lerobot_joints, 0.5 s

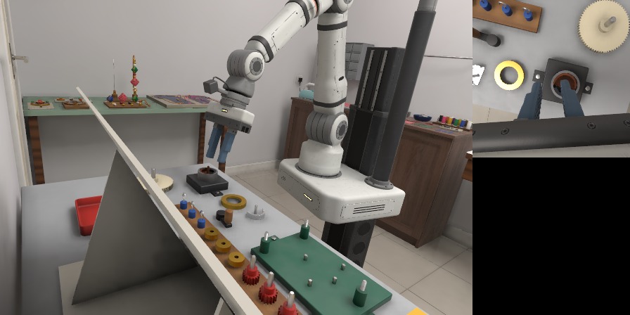R joints -20 10 121 3 31 -13, 510 172 90, 29 13 -95, 51 -86 3, 26. Torso joints 353. Camera 738 821 323, -38 -87 -32, -93 36 10
{"j1.pos": -20.2, "j2.pos": 9.5, "j3.pos": 120.6, "j4.pos": 2.7, "j5.pos": 31.2, "j6.pos": -12.6, "grip.pos": 24, "t1.pos": 353.0}

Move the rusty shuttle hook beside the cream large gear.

{"j1.pos": -18.0, "j2.pos": 7.5, "j3.pos": 124.3, "j4.pos": 0.1, "j5.pos": 24.4, "j6.pos": -0.7, "grip.pos": 24, "t1.pos": 353.0}
